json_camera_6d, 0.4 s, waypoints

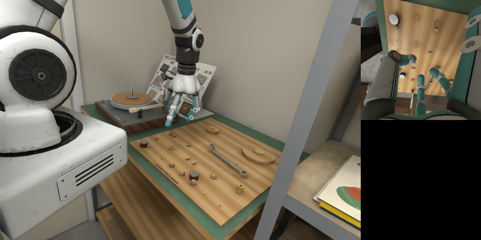R 6 -17 741, -8 90 42, 99 11 -4, 43, tips 0 -30 146, 113 -36 129, 17 24 146, -17 24 146, -113 -36 129. Base. Camera 436, 8 -91 -41
{"arm": {"position": [0.006, -0.017, 0.741], "rotation": [0.077, -0.413, 0.907, 0.994, 0.107, -0.035], "gripper": 0.043, "thumb": [0.000, -0.030, 0.146], "index": [0.113, -0.036, 0.129], "middle": [0.017, 0.024, 0.146], "ring": [-0.017, 0.024, 0.146], "little": [-0.113, -0.036, 0.129]}, "base": [0.000, 0.000, 0.000]}

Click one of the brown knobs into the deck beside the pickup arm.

{"arm": {"position": [0.040, 0.079, 0.634], "rotation": [-0.275, -0.414, 0.868, 0.958, -0.040, 0.284], "gripper": 0.044, "thumb": [0.000, -0.030, 0.146], "index": [0.112, -0.037, 0.129], "middle": [0.017, 0.023, 0.146], "ring": [-0.017, 0.024, 0.146], "little": [-0.112, -0.037, 0.130]}, "base": [0.000, 0.000, 0.000]}
